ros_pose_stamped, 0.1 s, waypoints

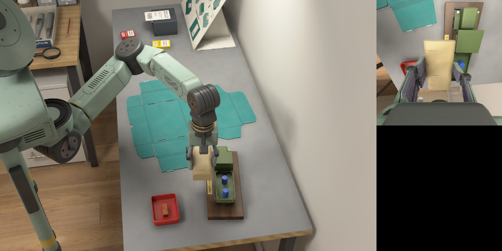R 600 -218 137, -1 0 -100, 89 -46 -1, 57. Base. Camera 145 -1025 1183, 33 64 -69, 88 -47 -2
pose: {position: {x: 0.5999, y: -0.2176, z: 0.1372}, orientation: {x: -0.855, y: -0.518, z: 0.004, w: 0.003}}
gripper: {position: 0.0571}
base: {forward: 0.0000, left: 0.0000, turn_left: 0.000}

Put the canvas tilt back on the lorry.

pose: {position: {x: 0.6235, y: -0.2534, z: 0.1572}, orientation: {x: -0.857, y: -0.515, z: 0.003, w: -0.002}}
gripper: {position: 0.0515}
base: {forward: 0.0002, left: 0.0000, turn_left: 0.000}
